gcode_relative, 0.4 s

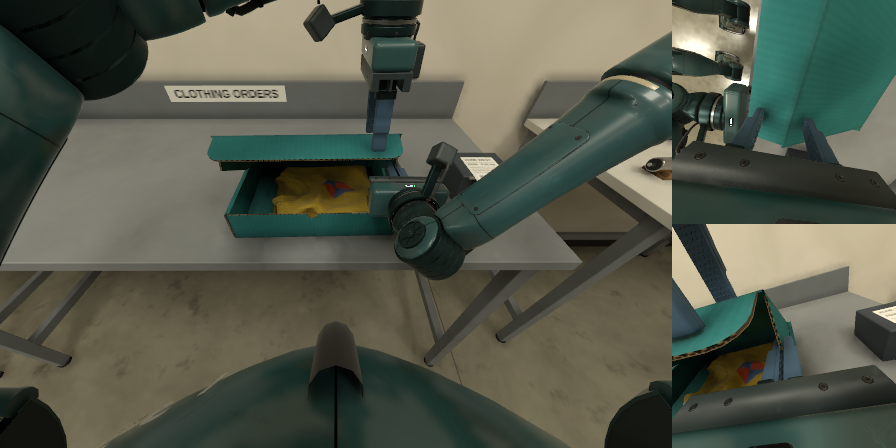R 491 -106 126, 99 2 -10, 1 -100 -3, 2. L 468 -62 204, 0 0 -100, 100 3 0, 55. Base. Head 0 45. Camera 110 0 362, 71 0 -71, 0 -100 0

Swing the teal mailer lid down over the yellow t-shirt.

T1 G91 G1 X0.0 Y0.0 Z0.0 A0.0 B0.0 C0.0 S0.0
T2 G91 G1 X8.2 Y-0.1 Z-5.7 A0.1 B-2.3 C0.3 S63.1
